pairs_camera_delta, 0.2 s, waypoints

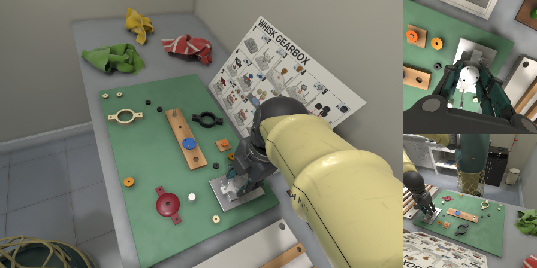R 102 118 518, -12 59 80, 45 75 -49, 39. Base. Camera 1361, 12 -59 -80

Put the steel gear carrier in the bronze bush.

position x=+0 y=+0 z=+1 grip=+15 | base forward=+0 left=+0 turn_left=+0.0
